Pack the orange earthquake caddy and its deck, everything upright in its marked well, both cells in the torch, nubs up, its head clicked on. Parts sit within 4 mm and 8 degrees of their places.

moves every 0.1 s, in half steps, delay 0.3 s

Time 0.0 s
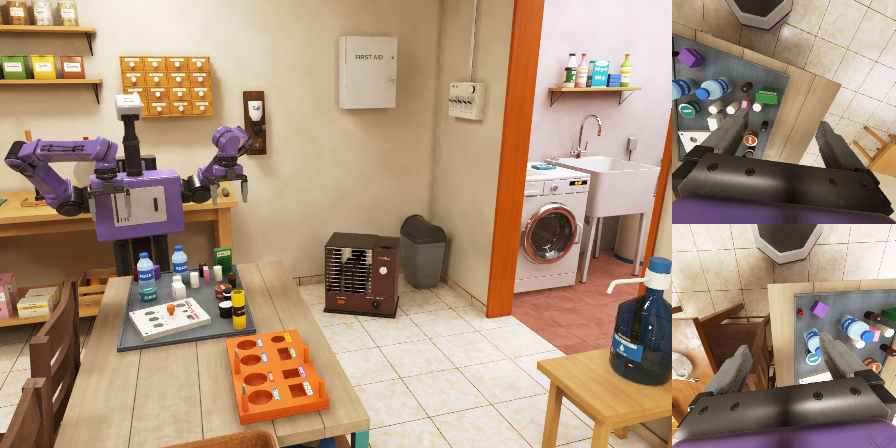C516 R315615650500600500590500543094e235569676 L405611682500600500590500543094e399567764

hold
R500496500 L500496500
R500484500e500486500 L500484500e500486500
R500468500e500468500 L500468500e500468500
R500450500e500452500 L500452500e500452500
R498438502e500444502 L498438502e498444498
R498436502e501444504 L498436502e496444499
R500442500e500446502 L500440500e496446499
R500448500e502448500 L500446500e498448500
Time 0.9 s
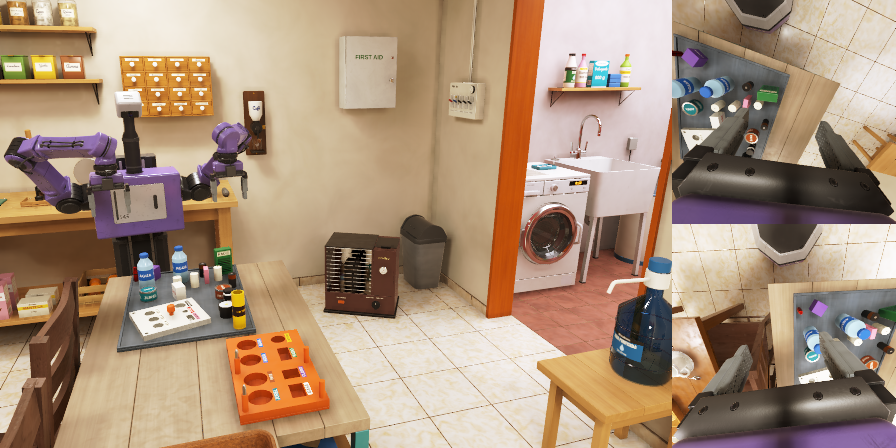C516 R315610650500600500590500543094e235565676 L406606681500600500590500543094e399563764

R500450500e500448500 L500450500e500448500
R500448500e500448500 L500448500e500448500
R500450500e500448500 L500450500e500448500
R500448500e500448500 L500448500e500448500
R500448500e500448500 L500448500e500448500
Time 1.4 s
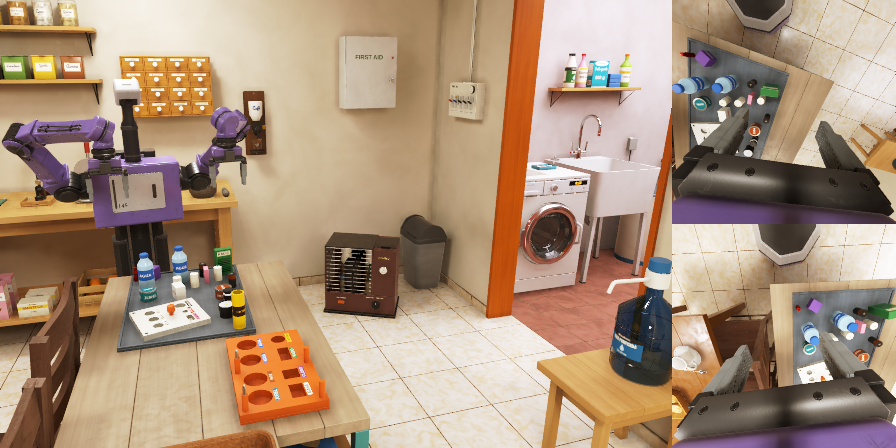C516 R315598650500600500590500543094e236553676 L405594682500600500590500543094e398551764

R500452500e500450498 L500452500e502450500
R500462500e497452496 L500460500e506452501
R500476500e497468496 Le506468501
R500490500 L500490500
hold
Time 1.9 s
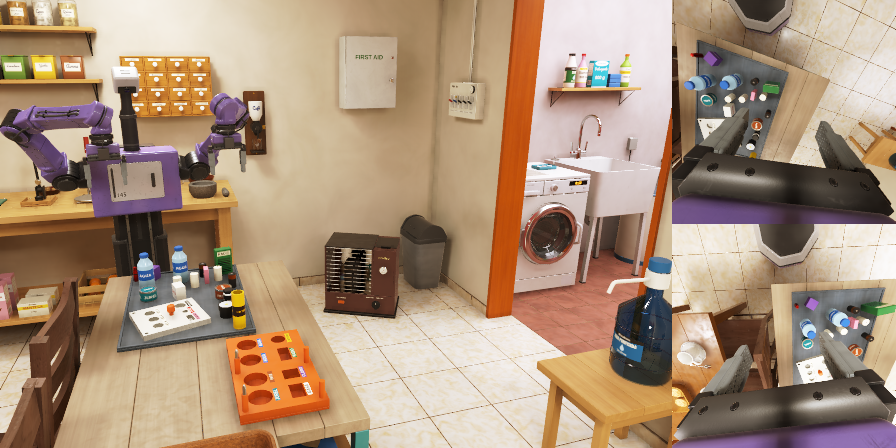C516 R315587650500600500590500543094e236542676 L406583682500600500590500543094e398540764

hold
hold
hold
hold
B500500503
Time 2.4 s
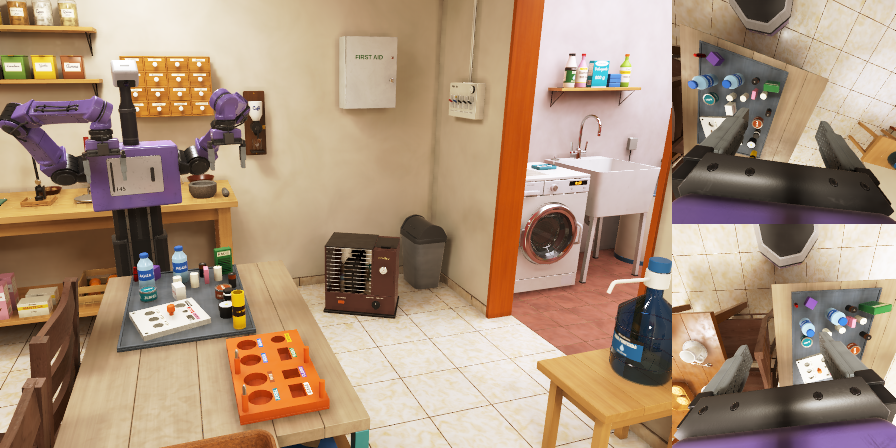C516 R315584650500600500590500543094e235538676 L406580682500600500590500543094e399536764

B500500510
B500500520
B500500530
L503500504 B500500539
B500500547
R502498502 L503500504 B500500554
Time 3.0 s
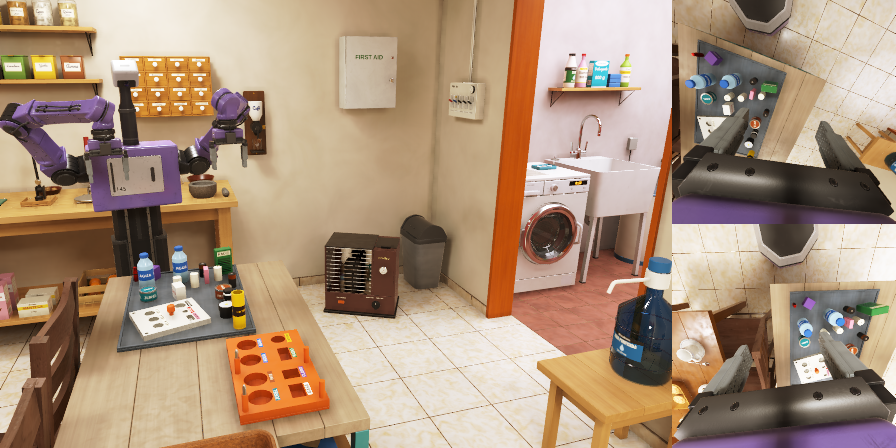C516 R318584651500600500589500545094e238538674 L407580684500600500589500545094e399536767

R502498502 B500500561
B500500567
B500500573
L501498504 B500500577
R500500502 B500500581
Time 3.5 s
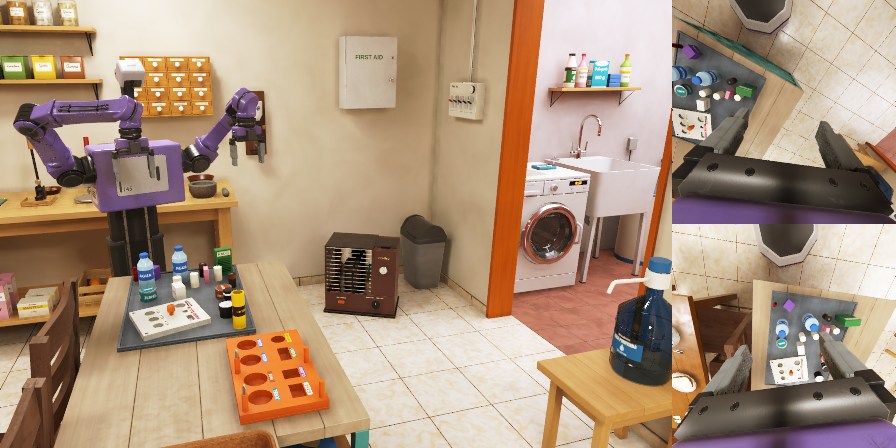C516 R336584657500600500582500558094e255538667 L419580704500600500581500558094e398536787

R500500502 B500500584
B500500586
B500500587
B500500587
B500500586
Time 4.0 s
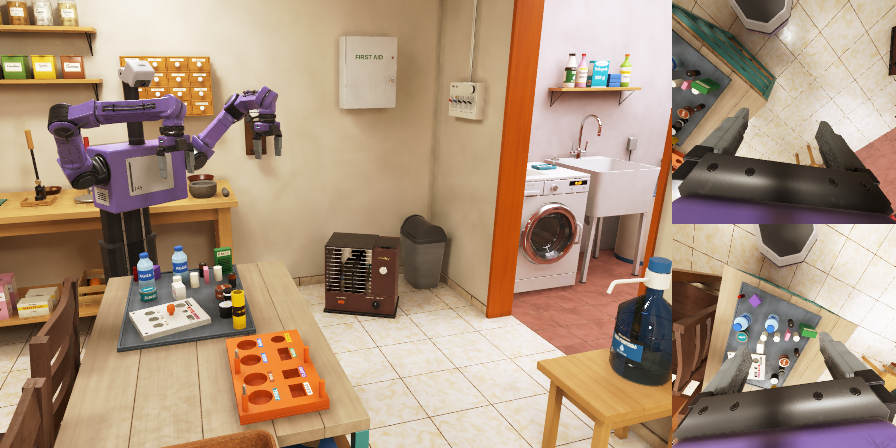C516 R367584676500600500561500580094e285538662 L433580746500600500560500580094e389536817

B500500583
B500500579
B500500575
B500500570
L500500498 B500500565
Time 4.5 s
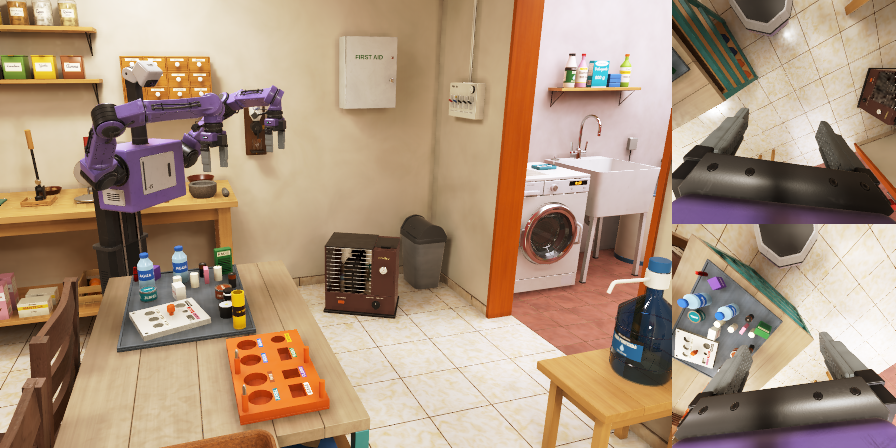C516 R392584705500600500533500594094e318538666 L433580792500600500533500594094e370536845

B500500558
B500500550
B500500542
R499500496 L499498496 B500500533
B500500525
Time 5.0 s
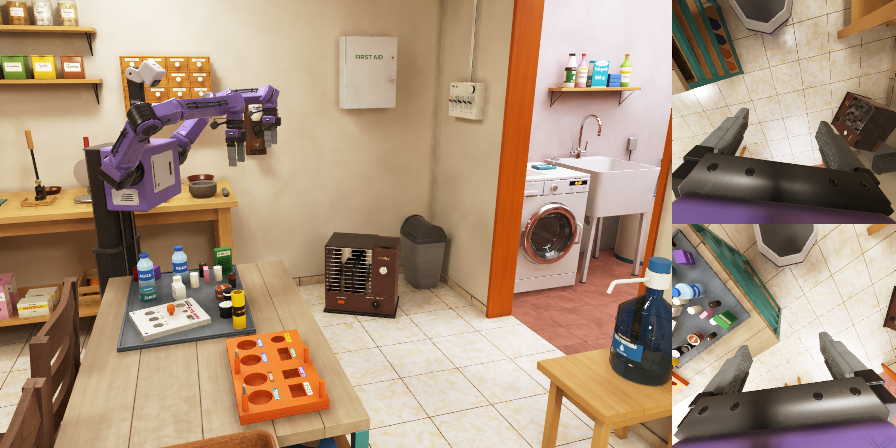C516 R404584730500600500511500599094e342538677 L425580824500600500511500599094e349536863

R499500496 B500500515
R499500496 L501500496 B501500507
B506500506
B515500513
B527501524
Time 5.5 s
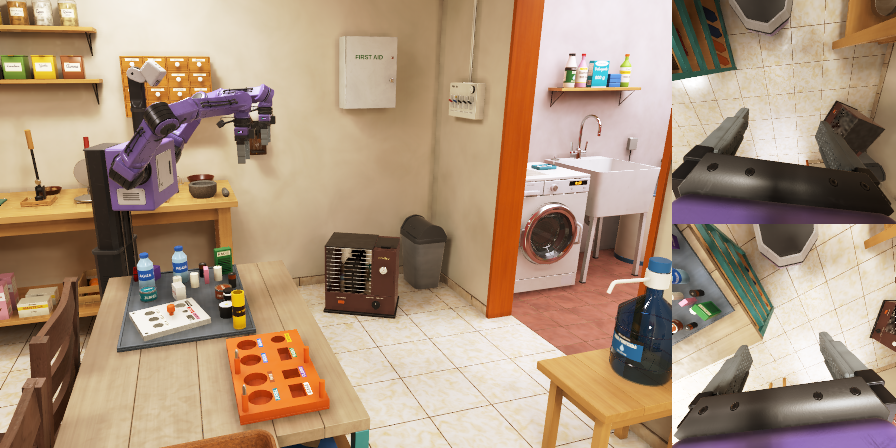C516 R408584746500600500498500600094e352538683 L416580841500600500498500600094e338536869

B538501533
L509506507 B548502541
B556502548
R503500504 B562503554
B567504558
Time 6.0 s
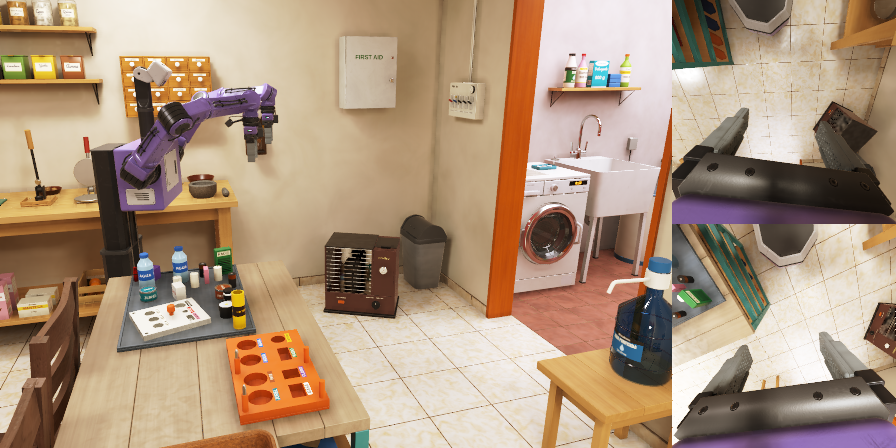C516 R418584753501600500492500600094e368538688 L421579848500600500492500600094e342536872

B570504561
L501502506 B570504560
B569504558
B566504557
B561503552
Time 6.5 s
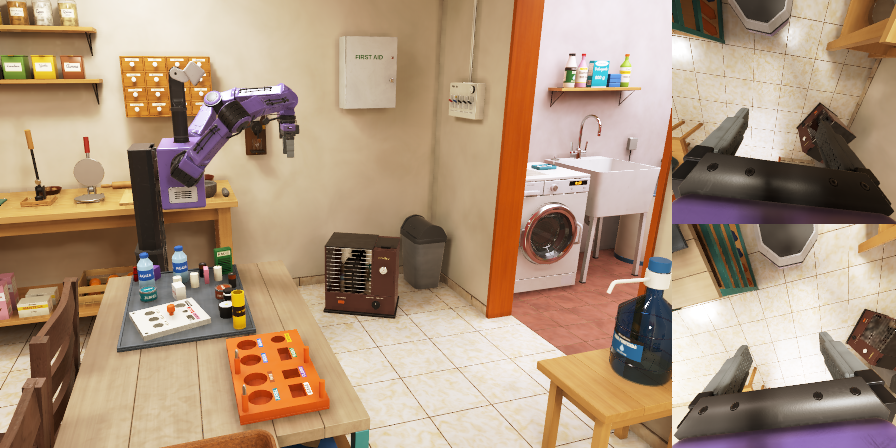C516 R452584783500600500472500596094e414538709 L435579877500600500472500596094e352536884

B553503545
B544502538
R495498497 L495496495 B535502530
B524501520
B513501510
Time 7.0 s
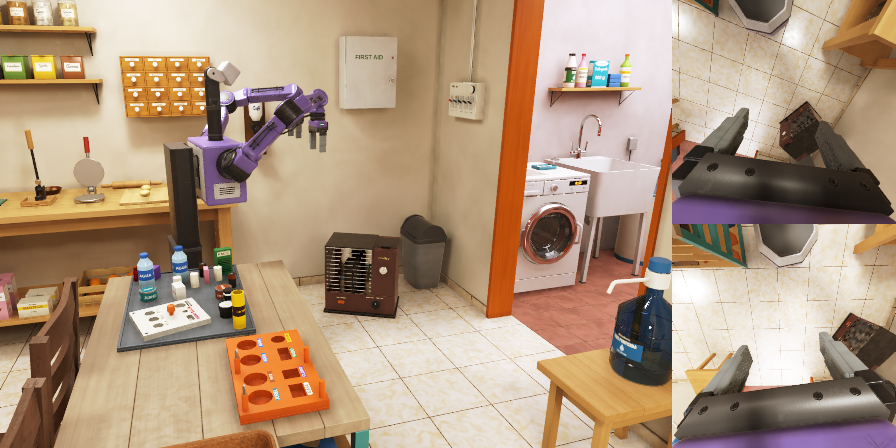C516 R479584820500600500454500589094e456538739 L444580909500600500454500589094e361536899

R497498492 L497496492 B505501500
B504501495
B509501490
B515500485
B520500477
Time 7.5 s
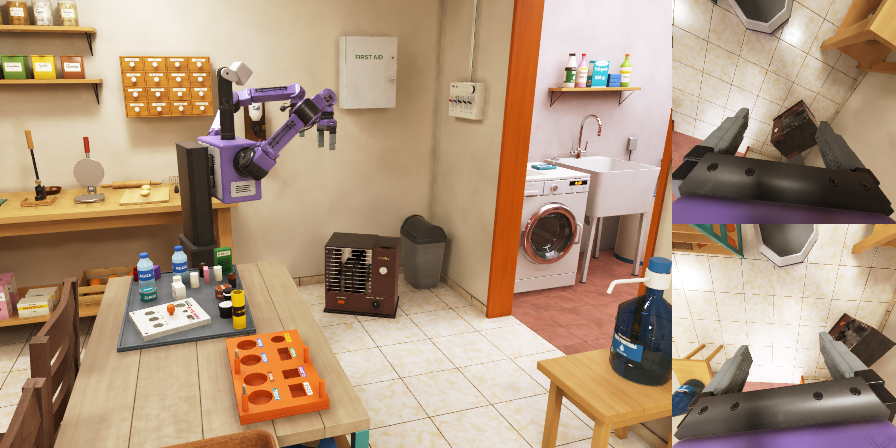C516 R487584833500600500449500586094e469538750 L446580919500600499448500586094e364536904

R508504503 B525500470
L506500499 B530500465
B535499458
B540498451
L504502499 B544498446
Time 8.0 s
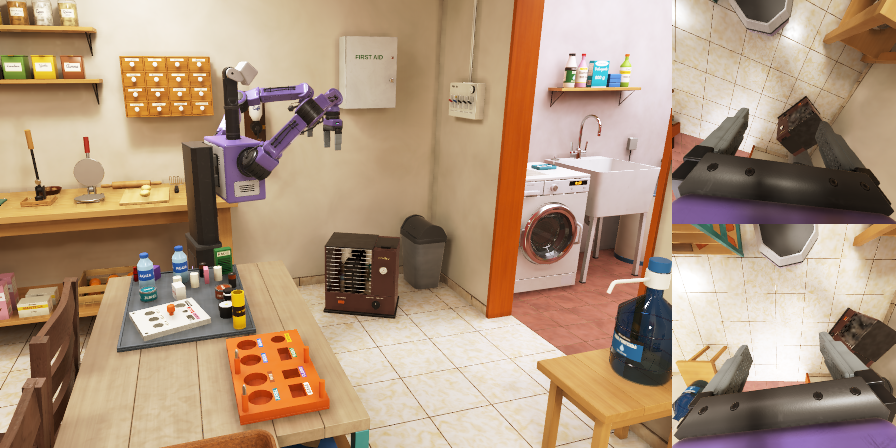C516 R495584830500600500453500588094e473538749 L460580919500600500453500588094e377536908

R506502499 B548497443
L506502499 B552497439
B556496435
B559496433
L501500496 B562495429
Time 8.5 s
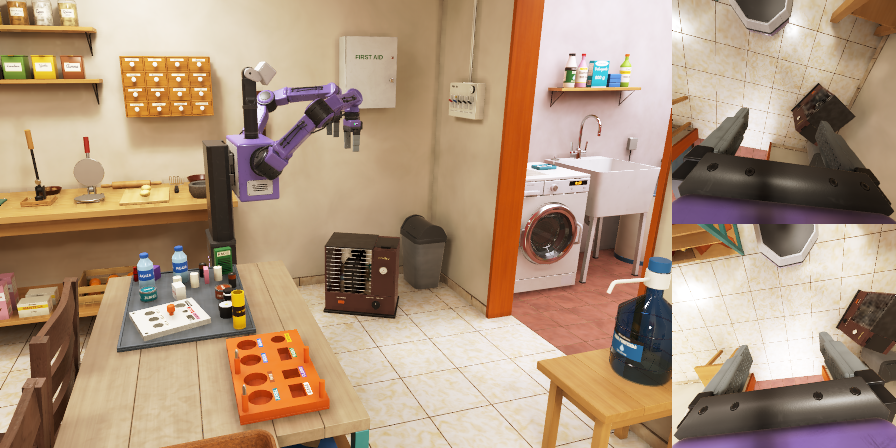C516 R518584818500600500468500595094e483538742 L497580912500600500468500595094e415536915

B566495427
B569494424
B571494423
B573494421
B575494420
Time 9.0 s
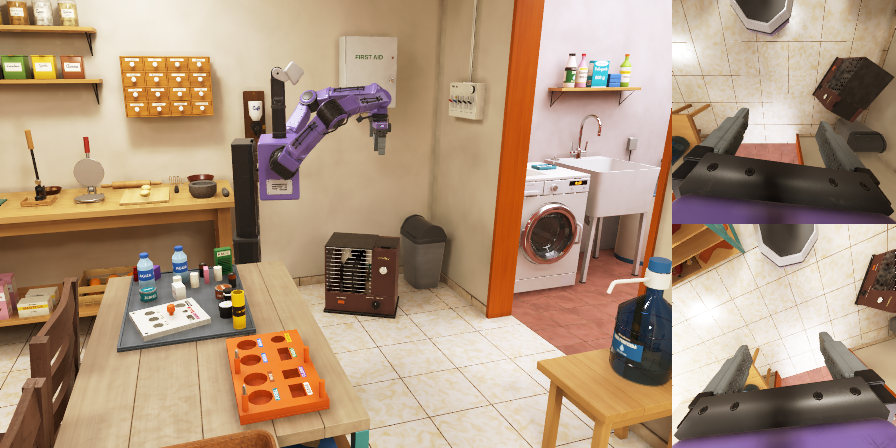C516 R547584795500600500492500600094e496538729 L550580890500600500492500600094e471536913

R497500496 B576493418
B577493416
B578493417
B579493417
B579493416
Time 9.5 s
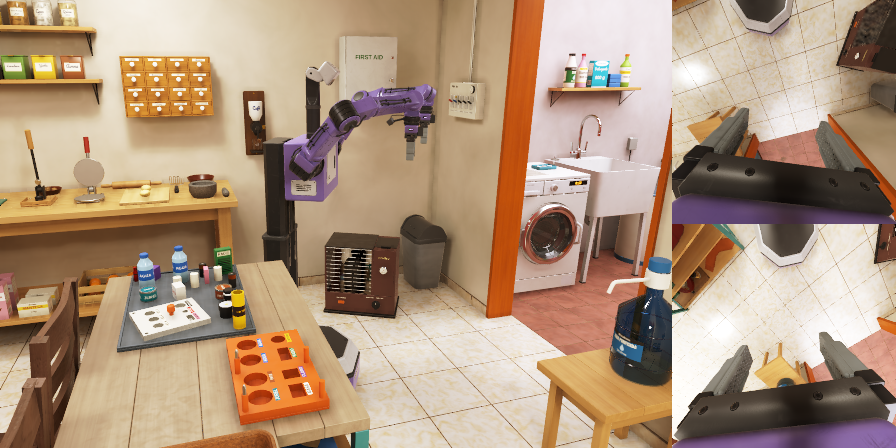C516 R573584763500600500518500598094e506538710 L601580854500600500518500598094e536536894

B578493416
L497498496 B578493417
B577493417
B576493419
B574493420
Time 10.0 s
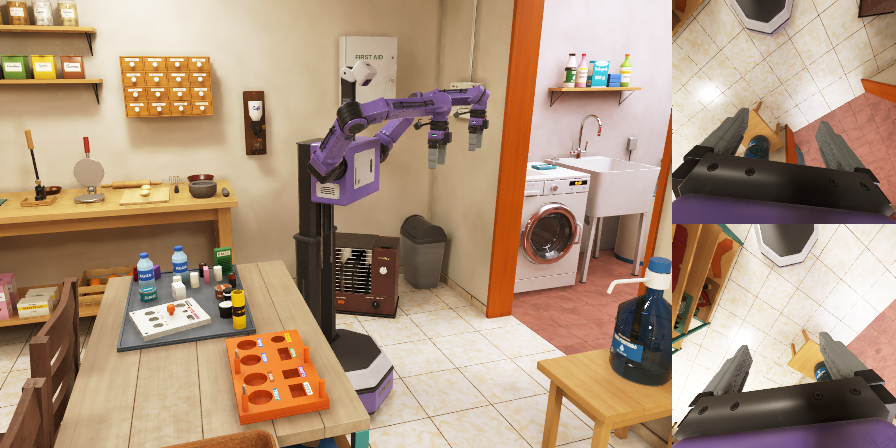C516 R591584717500600500548500588094e512538688 L646580795499600500548500588094e597536853

B573494424
B570494427
B568495429
B565495432
L496498503 B562495436
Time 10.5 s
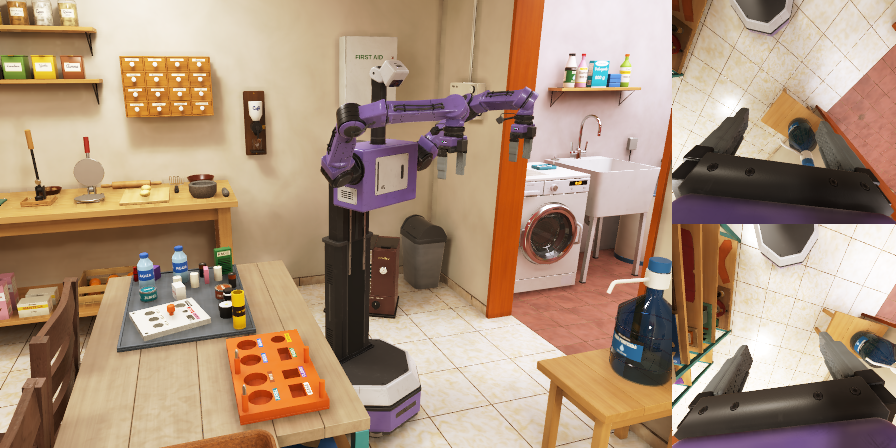C516 R594584664500600500574500567094e510538665 L671580720499600500574500567094e640536797

B559496439
B556497445
R498498502 B552497450
B547497452
B543498457
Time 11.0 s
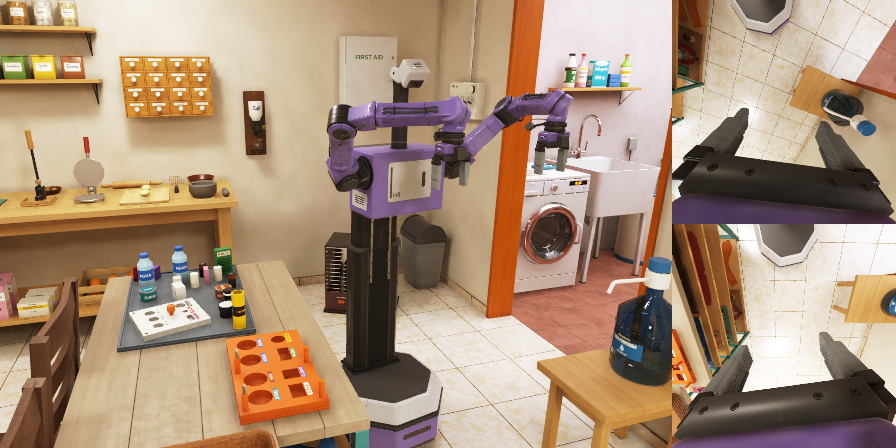C516 R583584624500600500589500546094e502538647 L673580658500600500589500546094e663536741

B539498463
L499498504 B535499468
B530499472
R503498504 B525499478
R503498504 B520500482
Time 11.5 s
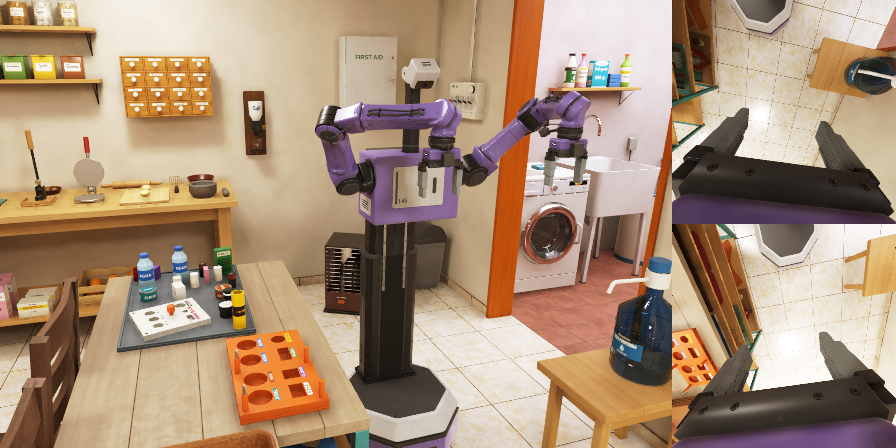C516 R570584598500600500596500529094e495538636 L664580615500600500596500529094e670536698

L503498506 B515500488
L503498506 B510500491
B505500494
hold
hold
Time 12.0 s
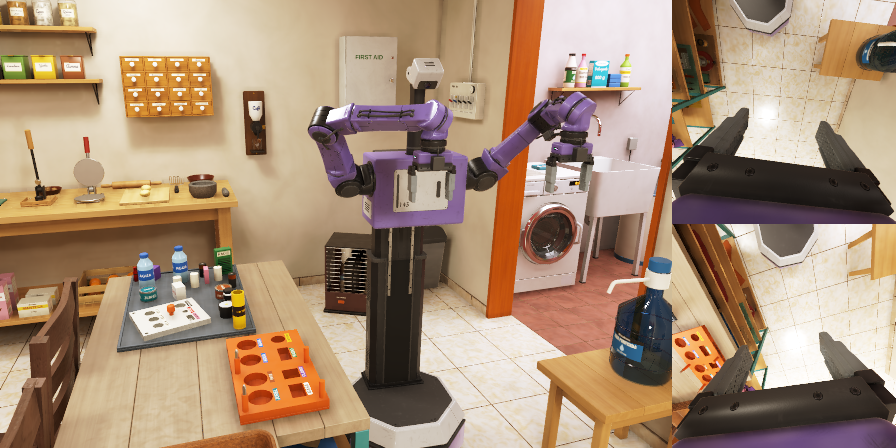C516 R563584586500600500598500520094e491538630 L658580594500600501598500520094e671536677

hold
hold
hold
hold
hold
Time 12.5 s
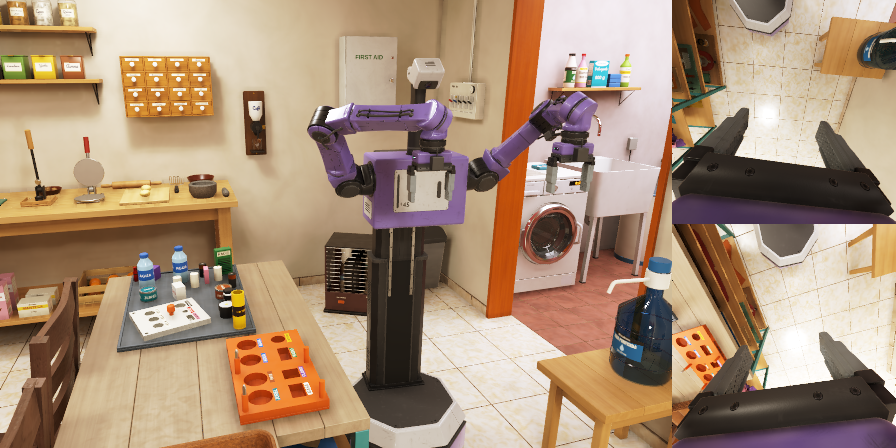C516 R562584585500600500598500519094e491538629 L658580593500600500598500519094e671536675

hold
B501500499
B506500493
B517500482
B529499470
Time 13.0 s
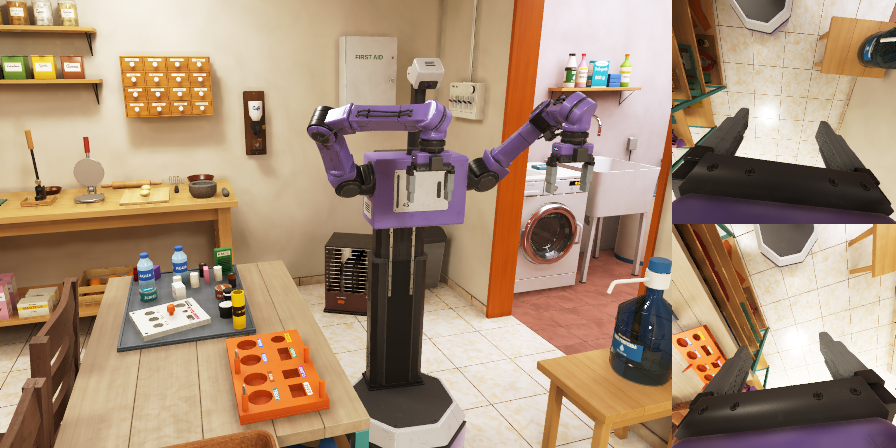C516 R562584585500600500598500519094e491538629 L657580593500600500598500519094e671536675

L496504488 B540499460
R496506486 B549498451
L497502490 B557498442
R496500499 B563497433
B567496427
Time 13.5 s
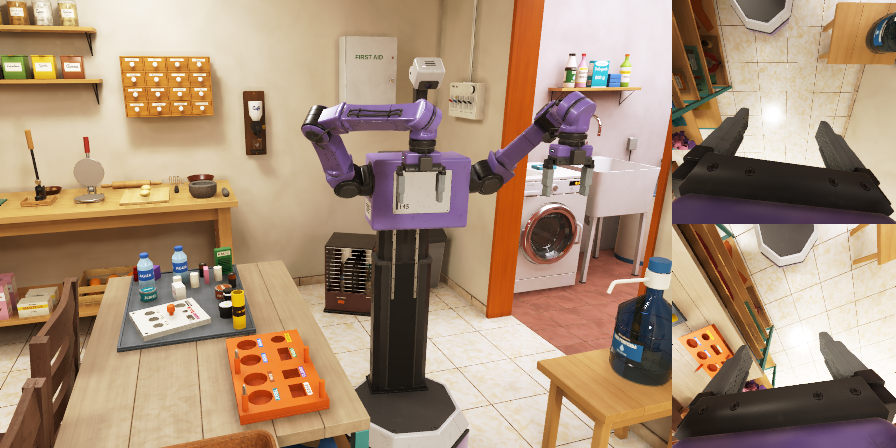C516 R553583576500600499599500510094e486538626 L648579576500600500599500510094e669536655

L494500499 B569495422
R494502499 B570495423
B568496426
B564496431
B557496436
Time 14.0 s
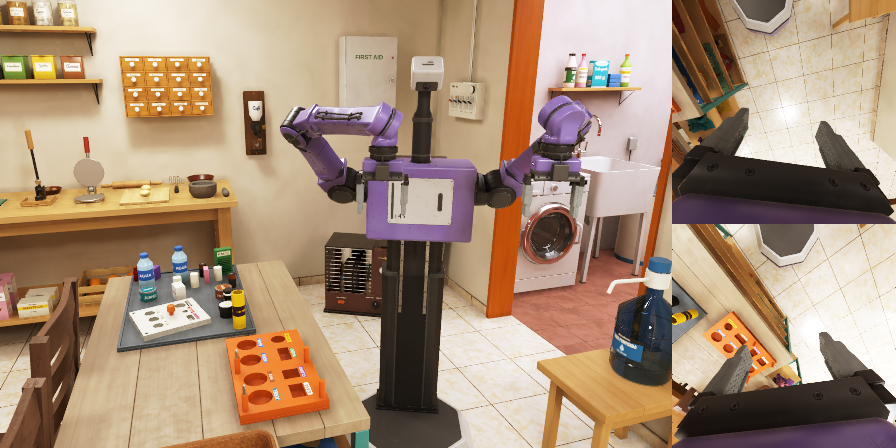C516 R523584550500600500599500486094e470538615 L616580526500600500599500486094e655536599

B549497444
B540498457
B530499469
R506496503 L507498505 B519499480
R508496503 L509498505
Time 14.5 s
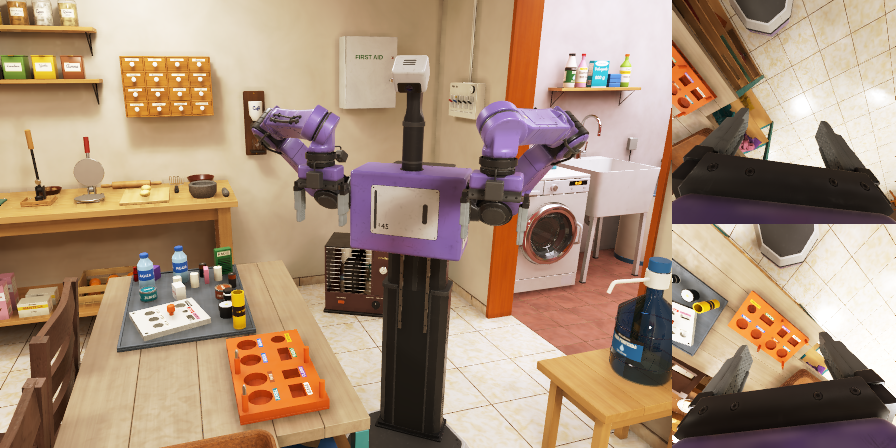C516 R488584532500600500593500462094e453538609 L572580487500600501593500462094e629536548

L511496507
L509496507
hold
R498502498
hold
